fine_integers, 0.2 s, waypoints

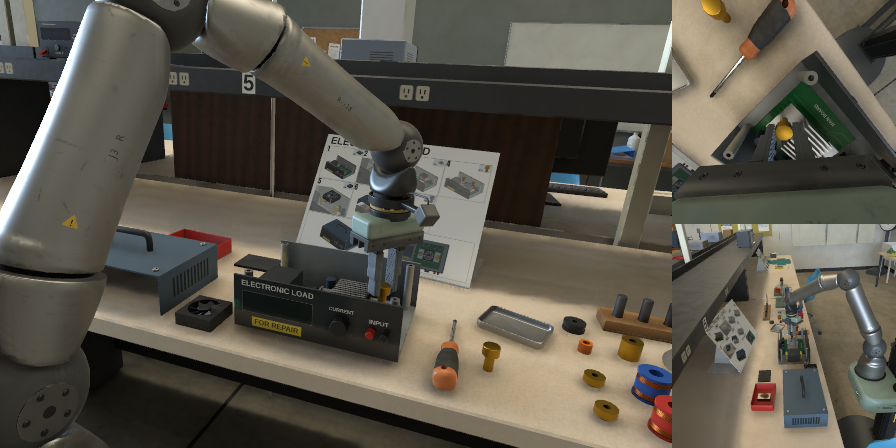R 456 -251 82, 0 0 -100, -77 64 0, 24. Base. Camera -194 -362 388, 91 28 -30, 31 -95 6
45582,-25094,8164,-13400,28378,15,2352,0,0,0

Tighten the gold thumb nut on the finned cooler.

45493,-25202,8157,734,31381,-13,0,47,-4,-1
